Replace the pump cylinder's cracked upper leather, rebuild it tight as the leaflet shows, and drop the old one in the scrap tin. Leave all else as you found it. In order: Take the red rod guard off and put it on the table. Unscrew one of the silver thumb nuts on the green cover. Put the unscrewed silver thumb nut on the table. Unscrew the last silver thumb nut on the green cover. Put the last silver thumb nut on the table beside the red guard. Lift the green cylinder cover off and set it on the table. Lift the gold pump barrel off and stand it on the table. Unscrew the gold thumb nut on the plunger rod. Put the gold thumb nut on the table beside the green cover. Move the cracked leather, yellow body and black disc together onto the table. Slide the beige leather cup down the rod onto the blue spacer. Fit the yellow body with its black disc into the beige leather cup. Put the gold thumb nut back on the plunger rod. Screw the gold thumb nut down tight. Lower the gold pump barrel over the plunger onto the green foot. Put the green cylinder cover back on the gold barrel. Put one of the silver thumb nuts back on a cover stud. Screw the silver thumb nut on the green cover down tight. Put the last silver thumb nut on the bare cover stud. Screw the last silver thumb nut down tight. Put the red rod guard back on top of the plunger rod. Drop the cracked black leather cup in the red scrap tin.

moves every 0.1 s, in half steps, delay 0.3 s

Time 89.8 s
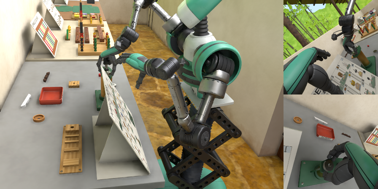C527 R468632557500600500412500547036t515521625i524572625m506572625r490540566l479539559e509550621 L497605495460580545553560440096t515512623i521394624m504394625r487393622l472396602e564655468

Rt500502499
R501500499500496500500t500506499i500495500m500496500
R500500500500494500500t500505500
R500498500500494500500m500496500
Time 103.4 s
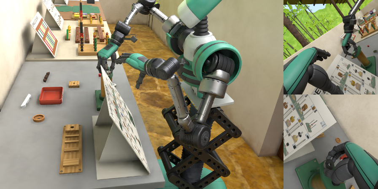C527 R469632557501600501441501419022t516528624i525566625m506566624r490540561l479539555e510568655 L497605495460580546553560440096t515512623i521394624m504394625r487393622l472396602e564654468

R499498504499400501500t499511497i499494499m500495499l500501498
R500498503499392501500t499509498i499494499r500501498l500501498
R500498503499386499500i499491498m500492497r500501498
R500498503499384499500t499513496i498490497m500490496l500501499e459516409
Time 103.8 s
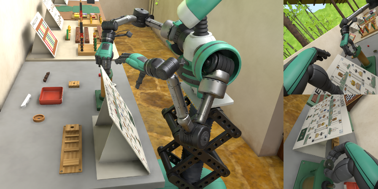C527 R469632557500600501506501400024t516529624i524568625m506568625r490541558l478540553e503588655 L497605495460580545553560440096t515512623i521394624m504394625r487393622l472396602e564654468

R500498503500384500500r500502499e466500399
R500498503500386503500t501513496e472486392
R500498503500388503500t502517495i499489497m500489496
R502498504501394501500t503521493i499488496m500487495e490484403
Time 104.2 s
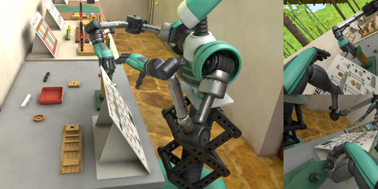C527 R469632557500600499579499439024t514528624i524567625m506568625r490542556l478541551e495592636 L497605495460580546553560440096t515512623i521394624m504394625r487393622l472396602e564655468

R503500503500398500500t503523492i498487496m500486494e502450416
R501500501501400501500i498489497m500487495e519412424
R503498503501404501500e527408430 Le500498500
R502498504501434501500t503525492e523440455
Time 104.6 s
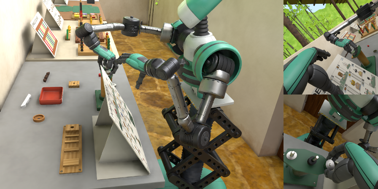C527 R469632556500600499599500515023t514527624i524565625m506566625r490543556l478541551e493586616 L497605495460580546553560440096t515512623i521394624m504394625r487393622l472396602e564655468

Rt503524492m500489496
R499500504500494500500t502522494i499492498m500492497
Rt501519494i499493498m500493497
R502500504t501517495i499494498m500494497
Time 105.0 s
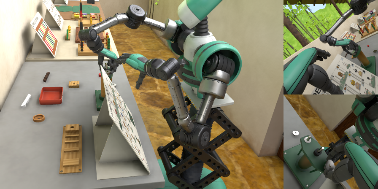C527 R469631557500600500581500559023t515527624i523565625m506565625r490543556l478541551e497573606 L497605495460580546553560440096t515512623i521394624m504394625r487393622l472396602e564655468

Rt502515496i499495498m501494498
R500500503500502500500t502513497i499496499m501495498
R500500503500504500500t501505499i500498500m500498500
R502500504500508500500t500499500i500500501m499500500
R502500504500544500500i500501500m499501500
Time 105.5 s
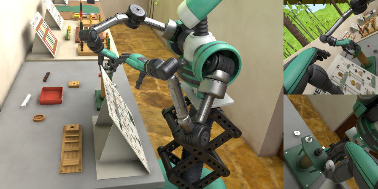C527 R468631557500600500580500560024t514526624i523565625m506566625r490543556l478541551e497573606 L497605495460580546553560440096t515512623i521394624m504394625r487393622l472396602e564655468

R500500503500588500500t500499500i500502500m500502500e493506543
R500500503500610500500t501499500i500503500m500503500
R501500501499616499500t501496500i500504500m500504500e495514596
R503500500499618499500t501497500i500504500m500504500r500499502l500499504e495538616 Le499498499
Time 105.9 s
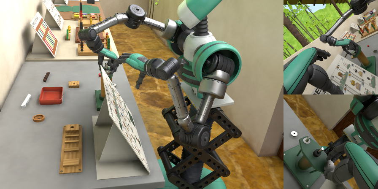C527 R469631557500600500592500540028t514524624i523566625m505567625r490543556l478541551e496574610 L497605495460580546553560440096t515512623i521394624m504394625r487393622l472396602e564655468

R500498500499620499500m501502500r500498506l500499503e505542623
R500496500499620499500i500502500r500499504l501498506
R501496499499618499500r500497504l501499504
R503496497497618500500r500498504l500500503e548472595
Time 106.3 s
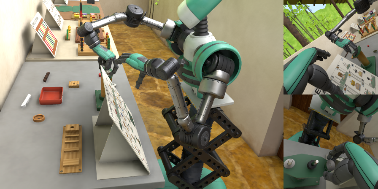C527 R469632557500600501591501458036t515521624i523571625m505572625r490542557l478541553e496579632 L497605495460580546553560440096t515512623i521394624m504394625r487393622l472396602e564655468

R503496497497618500500l500500502
R503496497497608500500t500501500e551448554
R503498497497596500500r500501502
R503496494497588500500l501500501e544422500
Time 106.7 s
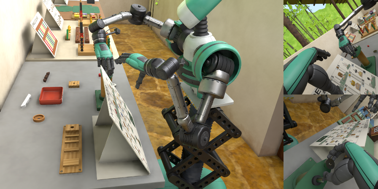C527 R468632557500600502526502403036t515521624i523572625m506572625r490539563l478540558e505574651 L497605495460580546553560440096t515512623i521394624m504394625r487393622l472396602e564655468

R503496494497580500500
R504496496497576500500e544404453
R503498497497574500500e535422448
R503498497500576500500e514460459
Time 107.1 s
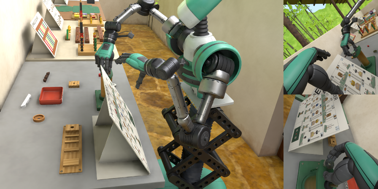C527 R468632557500600501458501409036t515522624i523572625m506572625r490540566l479539559e514559652 L497605495460580546553560440096t515512623i521394624m504394625r487393622l472396602e564655468

R503500497500580500500e488496469
R500500497500586500500e468516470
R499498499500598500500e457522452
R501500499500610500500
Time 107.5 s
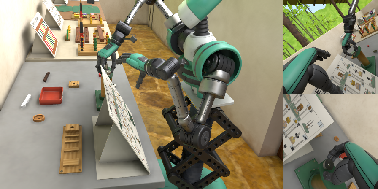C527 R468631557501600501416501447036t515522624i523572625m506572625r490540566l479539560e517549643 L497605495460580546553560440096t515512623i521394624m504394625r487393622l472396602e564655468

R504500496503614500500
R505498494503604500500
R504500496501562499500
hold
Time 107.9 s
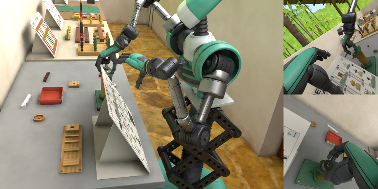C527 R468631558500600499402500519036t515521624i523572625m506572625r490540566l479539560e511550628 L497605495460580545553560440096t515512623i521394624m504394625r487393622l472396602e564655468

hold
R503498500500500500500
hold
R503500497
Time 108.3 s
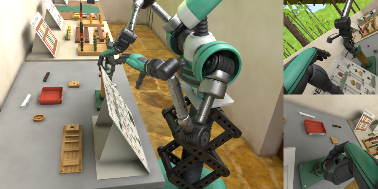C527 R468631557500600500416500554036t515521624i523572625m506572625r490540566l479539560e509550620 L497605495460580546553560440096t515512623i521394624m504394625r487393622l472396602e564655468

Rt500504500i500497500m500497500
R500500500500498500500t500505500i500495500m500495500
R500500500500494500500t500505500m500495500
R501500501500492500500t500501500i500498500m500499500
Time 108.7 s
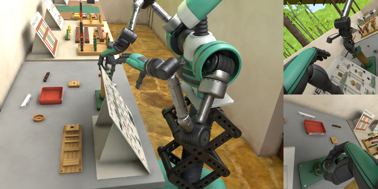C527 R468631557500600500416500555036t515522624i523572625m506572625r490540566l479539560e509550620 L497605495460580546553560440096t515512623i521394624m504394625r487393622l472396602e564655468

R499498501500482500500t501512497i500496499m500496498r500500499l500500499e505494515
R499498501499444499500t502525492i499489497m499490496r500500497l500500497
R499498501497406500500t503530489i498487496m499487495e510510592
R500498503499388501500t503532487i498486495m500487494r500500497l501500497
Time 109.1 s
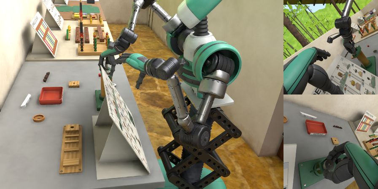C527 R469631557500600500413500550028t515525625i523568625m506568625r490540566l479539560e510550622 L497605495460580546553560440096t515512623i521394624m504394625r487393622l472396602e564654468

R500498503499386501500t503534486i498485495m500486494r500500497e512540610
R499498501497394500500t502535484i498483494m500485493l500500498
R499498501497404500500t502533486i498484495m500485494r500500497l500500498e507548575
R499496501497410503500t501527490i498487496m500488495l500500498
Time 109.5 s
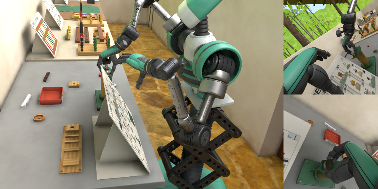C527 R469631557501600501401501484023t517528624i524567625m506566624r491540562l479539556e512555642 L497605495460580546553561440096t515512623i521394624m504394625r487393622l472396602e564655468

R500496500497412503500t500523492i498489497m500490496r500501497l500501498e483586550
R499498501497414500500t499518494i498492497m500493497l500501498e472610539
R496500504499410499500t500515496i499493498m500494498l500501498e465614517
R497498503499406499500t501513496i499493498r499501499e464604491
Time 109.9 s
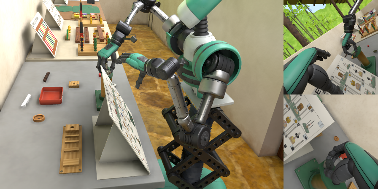C527 R469631557500600501436501423023t516528624i524567625m506566624r491540559l479540554e511568656 L497605495460580546553560440096t515512623i521394624m504394625r487393622l472396602e564654468

R499496501497422500500t501516495i498491498m500491497l500501499
R499492501497458500500t502522492i498487496m499487495r499501499e485528483
R501494501t502528489i498484495m499484494r500501499e496512496
R501494501t503531487i498482494m499483493
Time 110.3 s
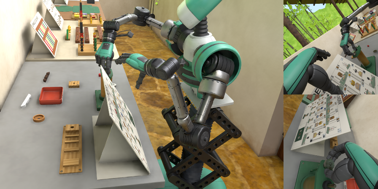C527 R469631557500600501497501400024t515529624i524568625m506568625r490541557l479541552e504588655 L497605495460580545553560440096t515512623i521394624m504394625r487393622l472396602e564654467

R500496500t503532487r500501499
R500496500t503530488
Rt502528489i497485495m500485494
Rt502524491i497487496m501487495
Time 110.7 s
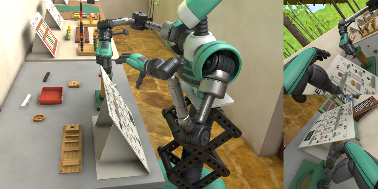C527 R469630557500600500508500400022t515529623i525567625m505567625r490542556l478542551e503589655 L497605495460580546553560440096t515512623i521394624m504394625r487393622l472396602e564655468

Rt501521493i497489497m501489496
R499492501t501517494i498490497m501490496
R500480503t501516495i498491497m500491496
R500462506t501515495
R500444511t502519494i498489497m499489496
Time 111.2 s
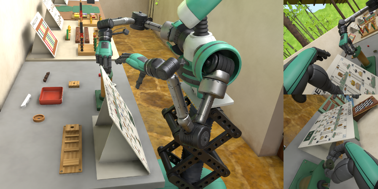C527 R469630557500600500508500400023t515529624i524567625m506567625r490543556l478542551e503589655 L497605495460580546553560440096t515512623i521394624m504394625r487393622l472396602e564655468

R500444533500502500500t503527490i498487496m499487495
R498462569t504534486i498483495m500484493
R499488598501504499500t504535485i498482494m500483493e546504562
R498514608501504499500t504535484i497481493m500482492e553514566
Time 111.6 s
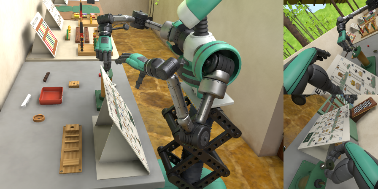C527 R468621559500600500508500400024t515528624i523567624m506566624r490543556l478542551e505587656 L497605495460580546553560440096t515512623i521394624m504394625r487393622l472396602e564655468

R498532605500504500500t503533486i497482494m499483493e557524565
R496544601501504499500t503529489i497484495m499485494e557524556
R496546598501504499500t502525491i498487496m500487495
R497550596500504500500t502522493i498489497m501489496
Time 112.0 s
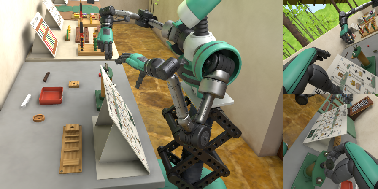C527 R468620579500600500504500400023t515529624i524566625m506566624r490543556l478542551e516590670 L497605495460580546553560440096t515512623i521394624m504394625r487393622l472396602e564655468

R499556595501504499500t501520494m501490497
R496556592501504499500t501518495i498490498m500491498
R496558589500504500500t501516495i499491498m500492497
R497562588500504500500t501515496i499492498
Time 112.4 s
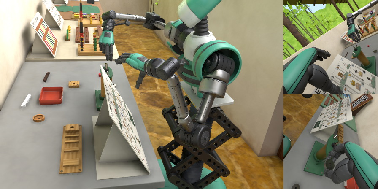C527 R467631601500600499501499400023t515528624i524566625m506566624r490543556l478542551e528594680 L497605495460580546553560440096t515512623i521394624m504394625r487393622l472396602e565654468

R499564586501504499500t501514496i499493498
R497568585503504500500t501516496i498492498
R496572581501504501500t502518495i498491497m500491497
R497576574t502520494
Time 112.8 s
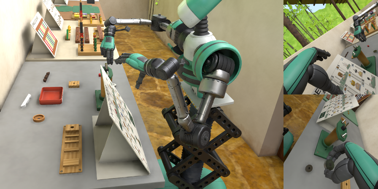C527 R466644620501600499498499400024t514527624i524566625m506566625r490543556l478542551e538597684 L497605495460580546553560440096t515512623i521394624m504394625r487393622l472396602e565654468

R498576561500502500500
R499572542i498490497m499490496
R499562524t502521493
R499550510t503522493
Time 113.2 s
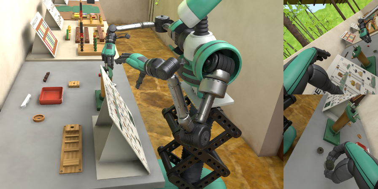C527 R466660637501600500496500400024t514527624i524566625m507566625r490543556l478542551e542599686 L497605495460580546553560440096t515512623i521394624m504394625r487393622l472396602e565654468

R499540501t503523493i499489497m500489496
R500528497500502500500t503525492i499488497m500488496
R501516499t502524492
Rt502522492
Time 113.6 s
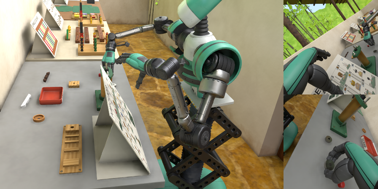C527 R466674642501600500496500400023t515528624i523566625m506566624r490543556l478542551e540601685 L497605495460580546553560440096t515512623i521394624m504394625r487393622l472396602e565654468

Rt501519494i498489497m500490496
R500502500t501517495i498490497m500491496
Rt501515496i498491497
Rt500509498i499495498m500495498
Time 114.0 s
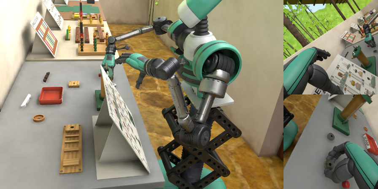C527 R466676642501600500495500400023t515528624i524566625m506566625r490543556l478542551e539601685 L497605495460580546553560440096t515512623i521394624m504394625r487393622l472396602e565654468

Rt500501500i500499500m500499500
Rt500499500i500501500m500501500
Rt500499500i500501500m500501500
Rt500498500i500502500m500502500
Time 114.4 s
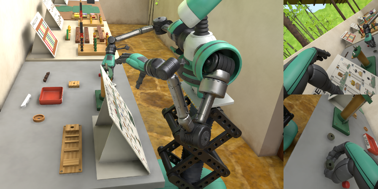C527 R466676642501600500495500400024t515528624i524567625m506567625r490543556l478542551e539601685 L497605495460580546553560440096t515512623i521394624m504394625r487393622l472396602e565654468

Rt500497500i500502500m500502500
Rt500490500i500507500m500507500r500498502l500499501
Rt500489500i499508500m501508500r500498506l501498505
Rt500489500i500505500m501508500r500500505l500499504
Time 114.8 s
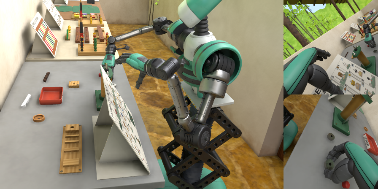C527 R466676642501600500495500400027t515527624i524570625m506569625r490543556l478542551e539601685 L497605495460580546553560440096t515512623i521394624m504394625r487393622l472396602e565654468

Rt500492500i500501500m501505500r500500503l500499503
Rt500495501i500499500r500500502l500500502
Rt500502501m500501500r500499505l501499504
R500488500t501515498i499494499m500494499r500499503l501500502
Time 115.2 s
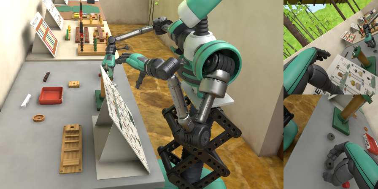C527 R466677642501600500495500400045t515517624i524577625m506577625r490541561l478540555e539601685 L497605495460580546553560440096t515512623i521394624m504394625r487393622l472396602e565654468

R501462499t502529494i499488498m499487497r500500499l501500499
R501434487500506500500t503536488i498483496m499482495
R502416469500516500500t499489502i501505501m500503502r500500502l500500502
R500410450500526500500i501511502r500500502l500500502
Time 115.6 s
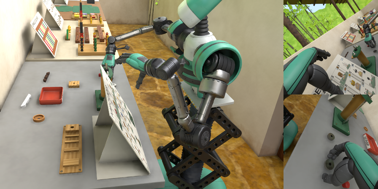C527 R466675642501600500495500400035t516523623i523572625m507575624r490540565l479539558e540600685 L497605495460580546553560440096t515512623i521394624m504394625r487393622l472396602e565654468

R501414438500532500500r500500502
R501420429500536500500r500500501l500500501
R500426424500540500500m500501500
R502430419500544500500
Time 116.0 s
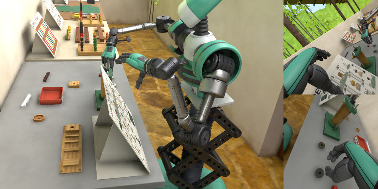C527 R465657634501600500480500402035t515523624i524573625m506574625r490540565l479539559e545598687 L497605495460580546553560440096t515512623i521394624m504394625r487393622l472396602e565654468

R502434416500544500500
R501436414499546499500
R500440412499546499500
R500444409500548500500e438482475 Le499500499
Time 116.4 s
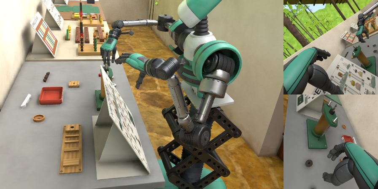C527 R466641617500600500452500412042t515518624i524575625m506575626r490540566l479539559e543596687 L497605495460580546553560440096t515512623i521394624m504394625r487393622l472396602e565654468

R500446407500550500500
R500448407500550500500
R503458404499550499500
R501466408500548500500e413464426
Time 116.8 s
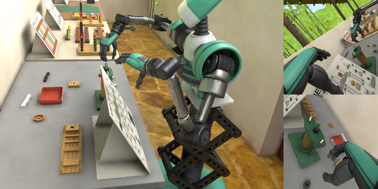C527 R466628598500600500425500434042t515518624i524575625m506576626r490540566l479539559e530593681 L497605495460580545553560440096t515512623i521394624m504394625r487393622l472396602e564654468

R500480418500544500500e424462420
R499496436500536500500
R500514459500522500500
R501518482499510501500
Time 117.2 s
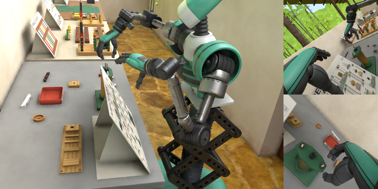C527 R466620578500600500406501465042t515518624i524575625m506576626r490540566l479539559e512586665 L497605495460580545553560440096t515512623i521394624m504394625r487393622l472396602e564655468

R503512494
hold
R500500500
hold
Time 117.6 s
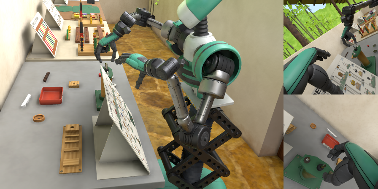C527 R466622570500600500402500479042t515518624i524575625m506576626r490540566l479539559e507585659 L497605495460580545553560440096t515512623i521394624m504394625r487393622l472396602e564655468

R501510499t500495500i500505500m500505500
R501532496t500490500i500511500m500510500
R501548496t500486500i500514500m500514500
R500550497
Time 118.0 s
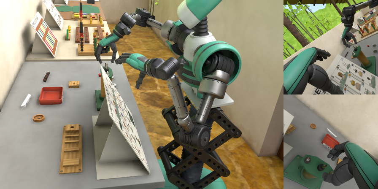C527 R466623570500600500402500479044t515517624i524576625m506577626r490540566l479539559e507585659 L497605495460580546553560440096t515512623i521394624m504394625r487393622l472396602e564655468

R500544500
R500536500
R500526500
hold
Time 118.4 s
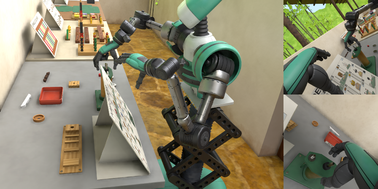C527 R466633569500600500402500479071t515504624i524590625m506590626r490540566l479539559e506590659 L497605495460580546553560440096t515512623i521394624m504394625r487393622l472396602e564655468

hold
hold
hold
Rt500503500i500497500m500498500
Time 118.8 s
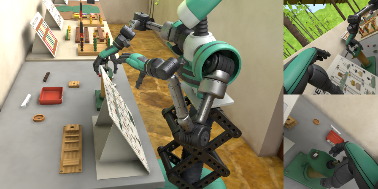C527 R466637569500600500402500479072t515503624i524590625m506590626r490540566l479539559e506591660 L497605495460580546553560440096t515512623i521394624m504394625r487393622l472396602e564655468

Rt500506500i500494500m500495500
hold
Rt500505500i500494500m500495500
Rt500504500i500495500m500495500
Rt500504500i500495500m500495500
Rt500499500i500495500m500495500
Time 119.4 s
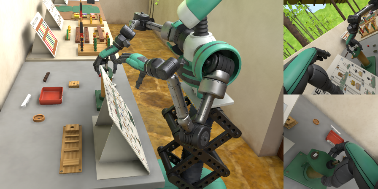C527 R466637569500600500402500479060t515509624i524583625m506585626r490540566l479539559e506591660 L497605495460580546553560440096t515512623i521394624m504394625r487393622l472396602e564655468

Rt500499500i500501500m500494500
Rt500505500i500498500m500498499
Rt501523497i499491499m500492497r500500498l500500498
Rt503537492i499483497m500485495r500500497
Rt503541489i498480496m499481494l501500497
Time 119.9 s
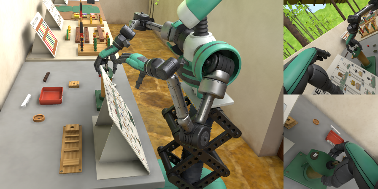C527 R466637569500600500402500479056t515509624i524581625m506580626r490540566l479539559e506591660 L497605495460580546553560440096t515512623i521394624m504394625r487393622l472396602e564655468

R500498500t503541488i498478495m499479494r500500497
R500494500i498478496r500500497l501501498e501488499
R500492500r500500497l501501498e501488499
R500486500r500500497l500500498
